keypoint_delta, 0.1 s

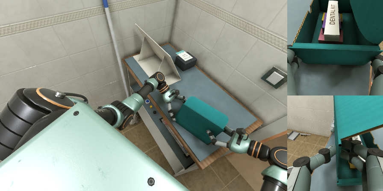R 301 573 212, -66 47 59, 67 0 74, 3, tips 0 -4 141, 12 17 144, -12 14 144. L 219 664 369, 62 54 -56, -67 -1 -74, 126, tips 0 73 145, 12 -71 146, -12 -69 146. Base. Head 38 54. Camera 711, 0 81 59, 100 0 0

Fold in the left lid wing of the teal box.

R501499500502501502496501495t500500501i500499501m500499501 L500500501508501511489500488t500461506i500524506m500537503 B500500500
